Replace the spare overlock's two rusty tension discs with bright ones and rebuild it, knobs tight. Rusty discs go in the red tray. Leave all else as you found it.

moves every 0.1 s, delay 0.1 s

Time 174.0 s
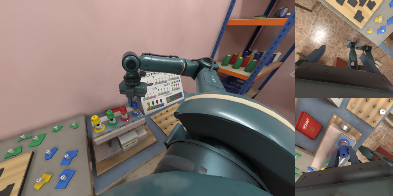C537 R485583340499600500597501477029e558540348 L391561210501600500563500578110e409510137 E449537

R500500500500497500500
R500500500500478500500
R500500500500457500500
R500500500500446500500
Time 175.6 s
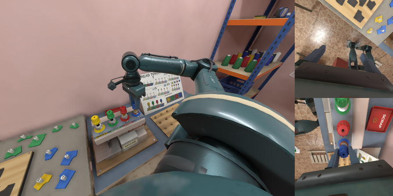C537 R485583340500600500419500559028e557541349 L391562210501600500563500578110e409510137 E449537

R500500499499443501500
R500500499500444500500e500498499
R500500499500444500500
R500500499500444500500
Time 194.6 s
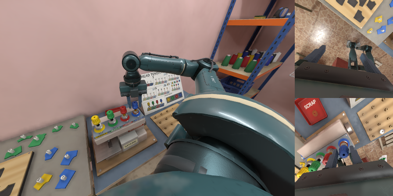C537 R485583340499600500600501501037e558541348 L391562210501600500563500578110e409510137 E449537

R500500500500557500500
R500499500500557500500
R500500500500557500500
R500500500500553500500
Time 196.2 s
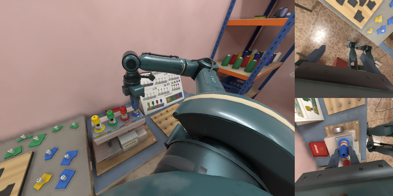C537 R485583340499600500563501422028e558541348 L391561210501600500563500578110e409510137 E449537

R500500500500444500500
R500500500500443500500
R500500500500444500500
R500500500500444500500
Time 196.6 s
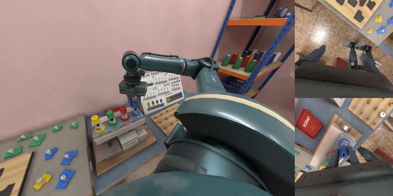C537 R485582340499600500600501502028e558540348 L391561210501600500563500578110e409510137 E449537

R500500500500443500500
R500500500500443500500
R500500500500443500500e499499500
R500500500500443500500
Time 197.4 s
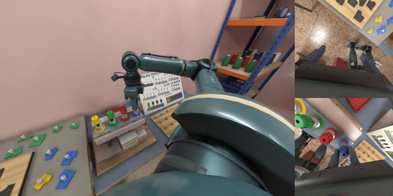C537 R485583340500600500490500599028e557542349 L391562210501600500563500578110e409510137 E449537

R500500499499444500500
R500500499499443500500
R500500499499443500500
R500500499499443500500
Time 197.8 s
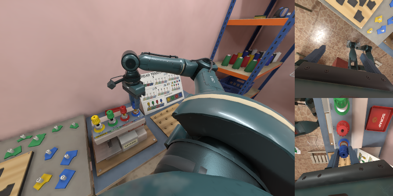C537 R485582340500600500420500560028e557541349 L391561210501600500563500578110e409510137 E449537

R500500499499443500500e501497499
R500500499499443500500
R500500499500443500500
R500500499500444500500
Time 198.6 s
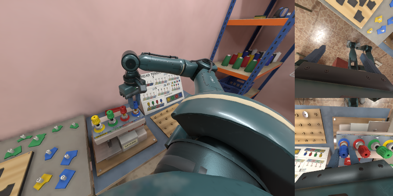C537 R485582340500600500438500422028e557542349 L391561210501600500563500578110e409510137 E449537

R500500499500448501500e501498498
R500500499499466500500
hold
hold
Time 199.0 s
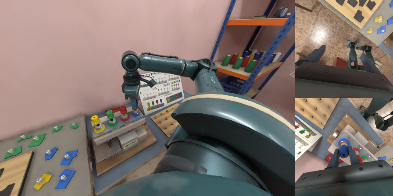C537 R485582340500600500494500400028e557541349 L391562210501600500563500578110e409510137 E449537

hold
R500500500500500500510
R500500500500500500509
R500500500
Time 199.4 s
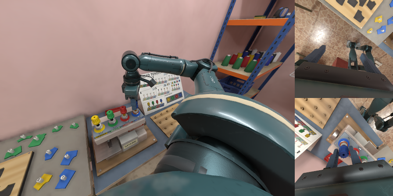C537 R485582340500600501494501400038e557542349 L391562210501600500563500578110e409510137 E449537

hold
R500500500499513500500
R500500500499534500500
R500500500500550500500
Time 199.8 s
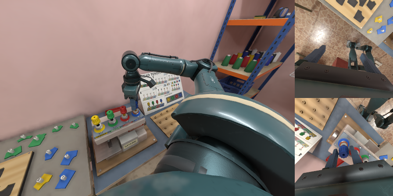C537 R485582340500600500481500402037e557542349 L391562210501600500563500578110e409510137 E449537

R500500500500556500500
R500500500500557500500
R500500500500557499500e501497499
R500500500500556499500
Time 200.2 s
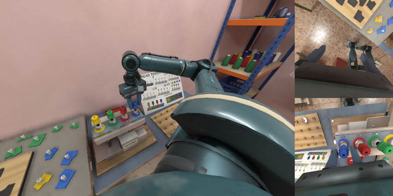C537 R485582340500600500411500455037e558541349 L391562210501600500563500578110e409510137 E449537

R500500500500556500500
R500500500500557500500
R500500500500557499500
R500500500500556499500
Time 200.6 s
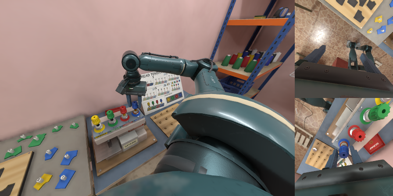C537 R485582340500600500403500525037e558541348 L391561210501600500563500578110e409510137 E449537

R500500500500556500500
R500500500500557500500e501497499
R500500500500557500500
R500500500500557500500
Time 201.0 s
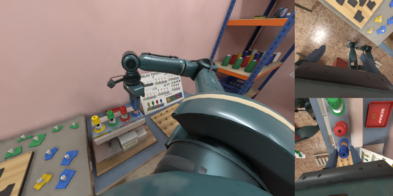C537 R485583340499600499461500592037e558541349 L391562210500600500563500578110e409510137 E449537

R500500500500557499500
R500500500500556499500
R500500500500556500500
R500500500500556500500e502497499 Le501500500
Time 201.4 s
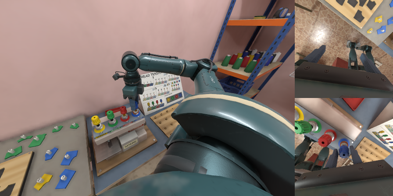C537 R485583340500600499541501591037e558542349 L391562210501600500563500578110e409510137 E449537

R500500500500557500500
R500500500500557500500
R500500500500556500500
R500500500500556500500
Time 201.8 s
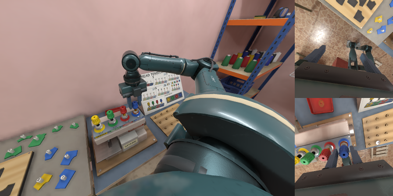C537 R485582340499600500595501532037e558541348 L391561210501600500563500578110e409510137 E449537

R500500500500557500500
R500500500500557500500e502497499
R500500500500557500500
R500500500500556500500
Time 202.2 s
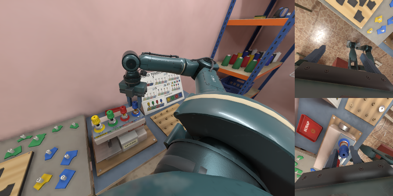C537 R485582340499600500587501451037e558540348 L391561210501600500563500578110e409510137 E449537

R500500500500556500500
R500500500500544500500
R500500500500522500500
hold
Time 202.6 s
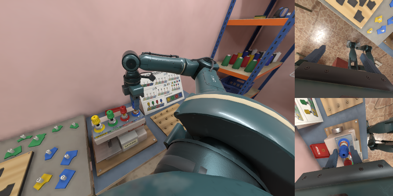C537 R485582340499600500546500411037e558540348 L391561210501600500563500578110e409510137 E449537

hold
R500500500500500500463
hold
hold
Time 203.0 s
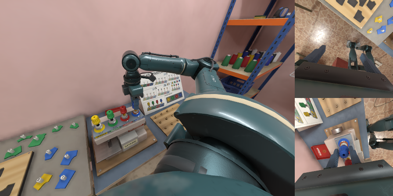C537 R485582340499600500544501410029e558540348 L391561210501600500563500578110e409510137 E449537

hold
R500500500500496500500
R500500500500479500500
R500499500500459500500
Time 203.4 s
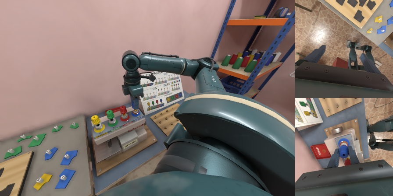C537 R485582340499600500555501416028e558540348 L391561210501600500563500578110e409510137 E449537

R500499500500449500500e499499500
R500499500500448500500
R500499500500447500500
R500499500500447500500
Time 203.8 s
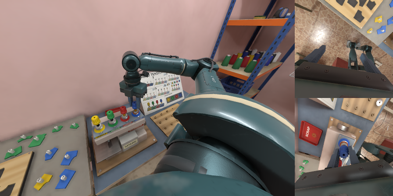C537 R485583340499600500597501476028e558541348 L391562210501600500563500578110e409510137 E449537

R500499500500447500500
R500498500500447500500e501497499
R500498500500447500500
R500498500500448500500
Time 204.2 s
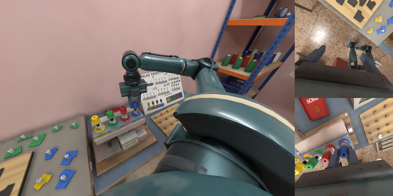C537 R485582340499600499586501551028e558540348 L391561210501600500563500578110e409510137 E449537

R500498500500448500500
R500498500500447500500
R500498500500447500500
R500497499499447500500
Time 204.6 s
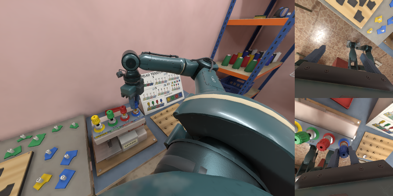C537 R485582340500600500527500596028e558541348 L391561210501600500563500578110e409510137 E449537

R500497499499447500500e500498500
R500497499500447501500
R500497499500447501500
R500497499500448500500
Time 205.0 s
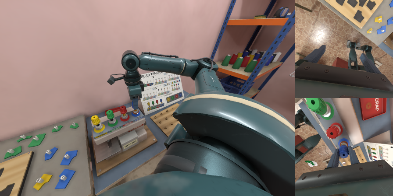C537 R485582340499600500452500588028e558541348 L391561210501600500563500578110e409510137 E449537

R500498500500447500500
R500500500500450500500
R500500500500469500500
R500500500500488500500
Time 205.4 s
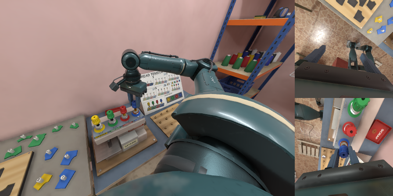C537 R485581340500600500409500542028e557541349 L391561210501600500563500578110e409510137 E449537

hold
hold
R500496500
R501491500501500499500
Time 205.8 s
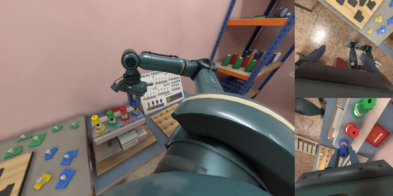C537 R485581340500600500408500540028e557541349 L391561210501600500563500578110e409510137 E449537

R501483500e496493501
R501479501e499490500
R507483503500503500500e505493498
R515493506500506500500e514501495
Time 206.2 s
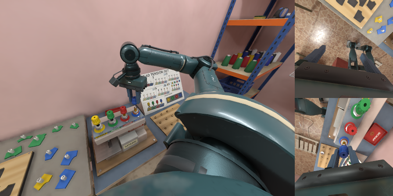C537 R486573341500600501409500541028e557538349 L391561210501600500563500578110e409510137 E449537

R525505511500510500500
R534515516500514500500
R543521519500518500500
R550524522500520500500
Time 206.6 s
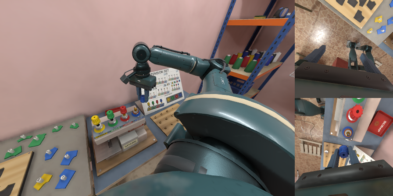C537 R499578347500600500418500558028e572541342 L391562210501600500563500578110e409510137 E449537

R553526523500522500500
R554527524500522500500
R554527524500522500500e536502465
R553526523500522500500e529502467
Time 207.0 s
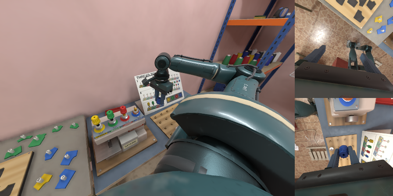C537 R522590356500600500441500581028e590542327 L391562210501600500563500578110e409510137 E449537

R553526523501522499500e524501470
R554527523501521499500e519499473
R553527523500521500500
R553526523500521500500
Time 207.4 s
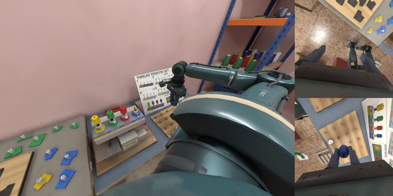C537 R544601366499600500469500595028e598542315 L391561210501600500563500578110e409510137 E449537

R553526523500522500500
R553526523501522500500e505503492
R551525522501521499500
R546526520500518499500
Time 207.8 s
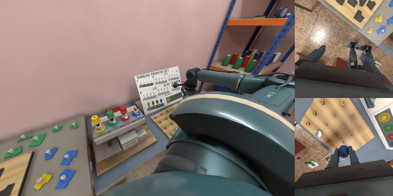C537 R566613376499600500501500600028e600542311 L391561210501600500563500578110e409510137 E449537

R534530515500514500500
R521535510500509500500
R509538505
R502537502e493507511 Le500500500
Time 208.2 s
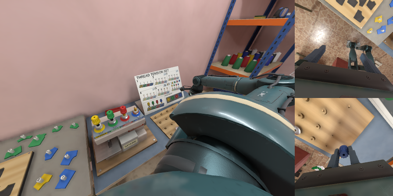C537 R577627380499600499515501599028e598543315 L391562210501600500563500578110e409510137 E449537

R499528500501501500500
R499517500
R500508500500500500500
hold
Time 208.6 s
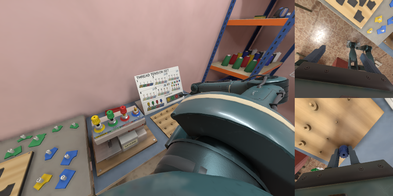C537 R577636380499600500516500599028e596545318 L391562210501600500563500578110e409510137 E449537

hold
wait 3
R500501500
R500503500
R499504500
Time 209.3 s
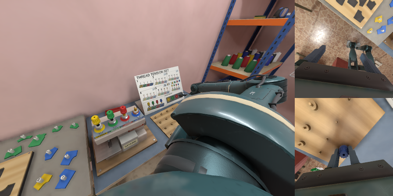C537 R577636380499600500516501599028e596545318 L391562210501600500563500578110e409510137 E449537

R500503500
R500501500
hold
hold
R500500500500500500512
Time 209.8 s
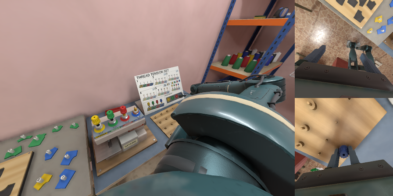C537 R577637380499600500516501599028e596545319 L391562210501600500563500578110e409510137 E449537

hold
hold
hold
R500497500
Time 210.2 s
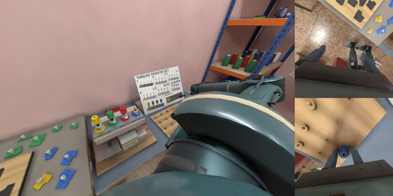C537 R577637380499600500516501599040e596545319 L391562210501600500563500578110e409510137 E449537

R500491500
R500484500
R500476500
R499469499
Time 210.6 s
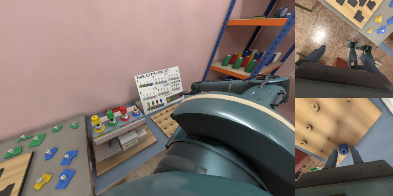C537 R577631380499600500516500599040e597544316 L391562210501600500563500578110e409510137 E449537

R497463498
R488463495500503500484e507497489
R475468489500507500500e506500491
R462473484500510500500
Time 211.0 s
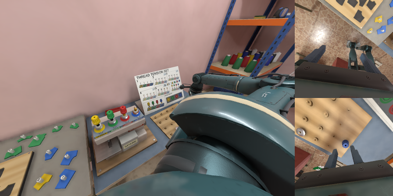C537 R572616378499600500520500598032e600543311 L391562210500600500563500578110e409510137 E449537

R452474480500513500500
R448474477499514500500
R446473476499515500500
R445474476500515500500
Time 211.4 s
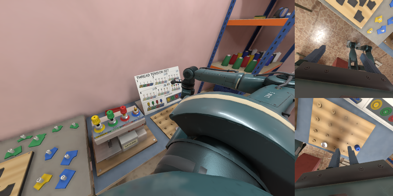C537 R551604369500600500539500592024e599541313 L391562210501600500563500578110e409510137 E449537

R445474477500515500500e489503519
R445473477499515501500e484506525
R445473476499515501500
R446473476500515501500
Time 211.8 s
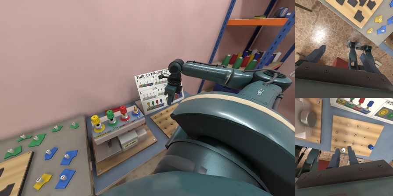C537 R528593359500600500558500582024e593542323 L391561210501600500563500578110e409510137 E449537

R446473476500515500500
R446473476499515500500
R446474476499515501500
R448475477499515501500
